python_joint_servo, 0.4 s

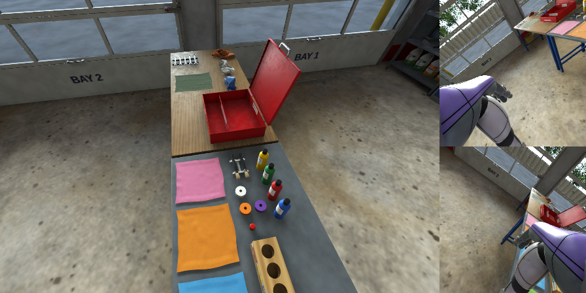R joints 32 106 35 98 104 -90 17, 410 -413 1265, 0 0 -100, 100 0 0, 96, tips 15 -12 123, 21 106 124, 4 106 125, -13 107 122. L joints 161 40 -69 107 104 -113 70, 370 120 1333, 0 0 -100, -100 0 0, 96, tips 15 12 123, 21 -106 124, 4 -106 125, -13 -107 122. Torso joints 417. Base. Camera 811 -771 1734, 64 -7 -76, -13 -99 -2
right.servo_j([0.565, 1.854, 0.610, 1.718, 1.812, -1.569, 0.305])
right.gripper.move(0.096)
right.move_thumb(0.015, -0.012, 0.123)
right.move_index(0.021, 0.106, 0.124)
right.move_middle(0.004, 0.106, 0.125)
right.move_ring(-0.013, 0.107, 0.122)
left.servo_j([2.818, 0.703, -1.204, 1.866, 1.808, -1.965, 1.230])
left.gripper.move(0.096)
left.move_thumb(0.015, 0.012, 0.123)
left.move_index(0.021, -0.106, 0.124)
left.move_middle(0.004, -0.106, 0.125)
left.move_ring(-0.013, -0.107, 0.122)
torso.move(0.417)
base.move(0.000, 0.000, 0.000)

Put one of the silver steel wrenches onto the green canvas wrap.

right.servo_j([0.563, 1.856, 0.610, 1.717, 1.813, -1.568, 0.304])
left.servo_j([2.817, 0.702, -1.205, 1.865, 1.808, -1.965, 1.228])
base.move(0.079, 0.000, 0.001)
